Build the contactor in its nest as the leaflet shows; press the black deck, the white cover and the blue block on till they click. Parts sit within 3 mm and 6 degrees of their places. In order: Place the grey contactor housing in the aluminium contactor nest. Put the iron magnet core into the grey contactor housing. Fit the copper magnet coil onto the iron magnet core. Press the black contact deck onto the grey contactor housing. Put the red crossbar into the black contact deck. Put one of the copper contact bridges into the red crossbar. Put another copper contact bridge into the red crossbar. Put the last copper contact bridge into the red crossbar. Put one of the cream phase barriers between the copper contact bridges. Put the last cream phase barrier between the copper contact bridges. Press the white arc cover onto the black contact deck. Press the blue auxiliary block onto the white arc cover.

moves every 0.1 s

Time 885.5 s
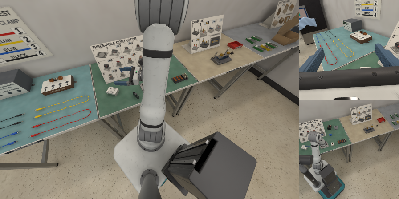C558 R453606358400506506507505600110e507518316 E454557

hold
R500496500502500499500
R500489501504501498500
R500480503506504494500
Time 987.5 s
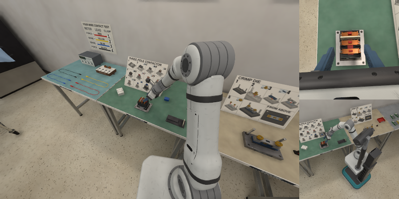C547 R496642388446580526538496592063e536530308 E509546

R554500469501497497500
R554503469500498497500
R554504468500498498500
R554506468500499498500
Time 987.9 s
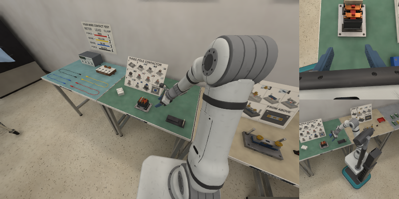C547 R518643375448581525535493594067e546525299 E509546

R554507469
R554509469500501499500
R554511470500502500500
R553514470499503501500
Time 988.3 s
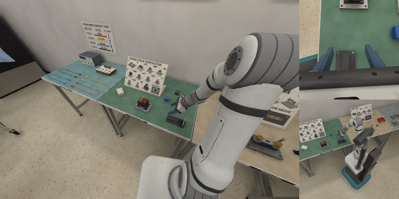C547 R541646362449581527536492593067e555524294 E509546

R551518471498504501500
R545522474497504502500
R537524478497504503500
R523522486497502503500
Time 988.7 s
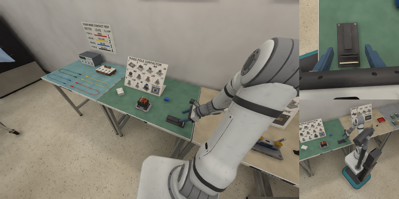C547 R560654351447580528542496591067e567527296 E509546

R511517493497501502500
R503509498
R501503499
hold
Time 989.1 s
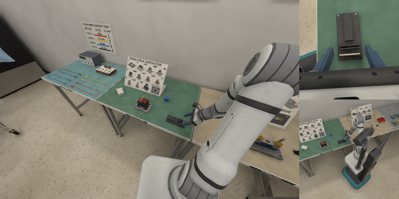C547 R563659349446580526542499591067e572529299 E509546

hold
R500503500
R500507500
R500511500499500500500
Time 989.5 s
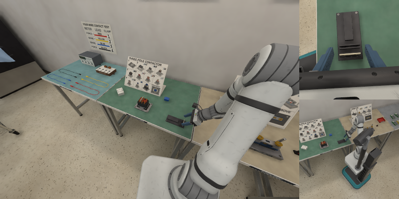C547 R563660349446580526542499591067e572530300 E509546

R500513500
R500512500
R500510500
hold
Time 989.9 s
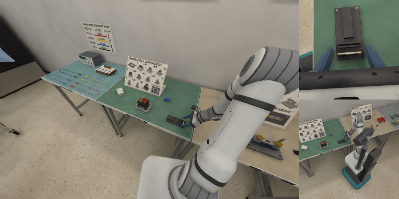C547 R563665349446580525542500591067e575533304 E509546

hold
hold
R500500500500500500474
hold
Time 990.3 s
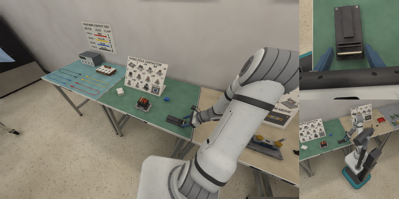C547 R563666349446580525542500591067e575533304 E509546

hold
hold
hold
hold
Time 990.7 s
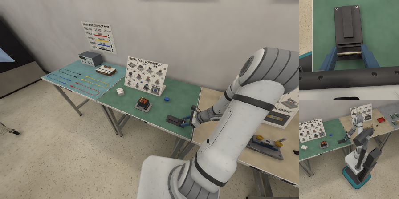C547 R563666349446580525542500591050e575533304 E509546

hold
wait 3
R500492500
R498484501501500500500
R489473506503499498500
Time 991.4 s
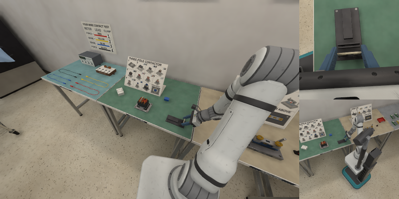C547 R563663349446580526542500591050e573531302 E509546

R478466513505498496500
R465467521504496496500
R455472527503496497500
R450478531502496498500
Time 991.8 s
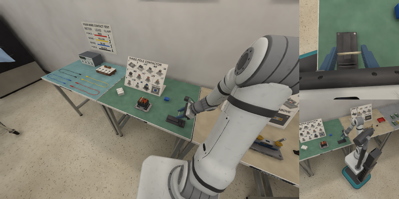C547 R552651356449582527538493592050e559524294 E509546

R447481531
R446485531500498501500
R445488532
R445491533500500502500
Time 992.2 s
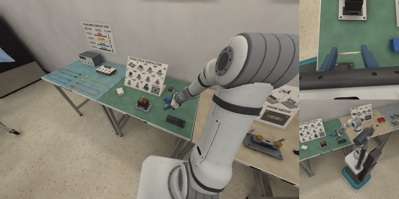C547 R526643370449582526535492593050e548524296 E509546

R445493533499501502500
R445495533499502503500
R445498533499503504500
R449501530498504504500
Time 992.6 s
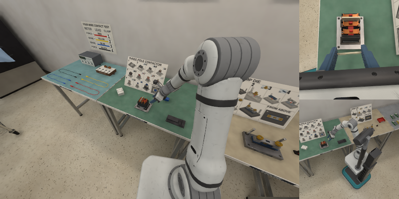C547 R503641384447581526537495593050e540528304 E509546

R455505526498504503500
R469508518498503502500
R483509511498502501500
R495507505
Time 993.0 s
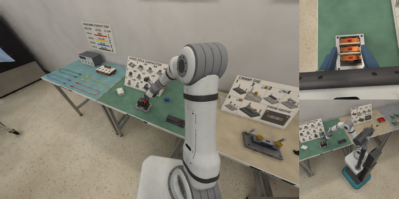C547 R489643392446580525541499591050e533532311 E509546

hold
hold
hold
R500501500500501500500
